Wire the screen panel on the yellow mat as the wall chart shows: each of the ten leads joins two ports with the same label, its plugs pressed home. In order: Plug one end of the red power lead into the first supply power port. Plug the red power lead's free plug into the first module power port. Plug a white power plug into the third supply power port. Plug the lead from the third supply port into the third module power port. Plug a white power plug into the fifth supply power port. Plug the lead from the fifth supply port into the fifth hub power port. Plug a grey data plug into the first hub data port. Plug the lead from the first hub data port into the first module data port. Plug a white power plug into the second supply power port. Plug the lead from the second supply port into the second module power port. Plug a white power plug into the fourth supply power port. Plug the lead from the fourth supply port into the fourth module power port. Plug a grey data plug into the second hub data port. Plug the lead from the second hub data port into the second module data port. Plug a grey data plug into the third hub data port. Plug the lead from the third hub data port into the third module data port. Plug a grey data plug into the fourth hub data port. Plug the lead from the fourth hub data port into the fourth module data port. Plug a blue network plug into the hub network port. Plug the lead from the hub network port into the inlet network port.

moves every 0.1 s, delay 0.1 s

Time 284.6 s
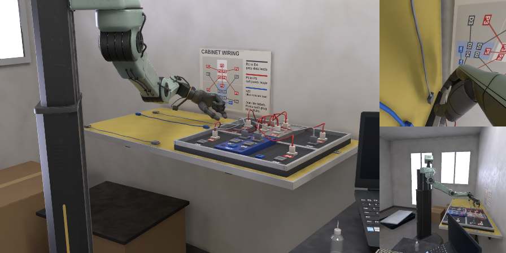C514 R536621782561557445567500575019t519529648i520583650m508552590r487549580e466575705

R506511494500501500500
R505515497
R503514499
R500510499
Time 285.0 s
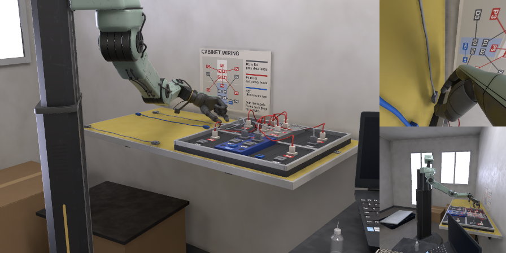C514 R538625780561557445567500574019t519529648i520583650m508552590r487549580e467576704

R499507500
R500505500
hold
hold
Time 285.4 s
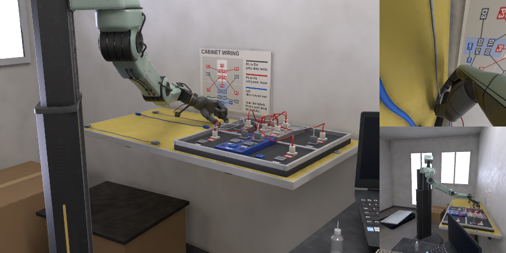C514 R538628780561557445567500574020t519529648i520583650m508552590r487549580e468574705

Rt501501500
Rt501504500i501496500
hold
Rt501504500
Rt501504500i501495500
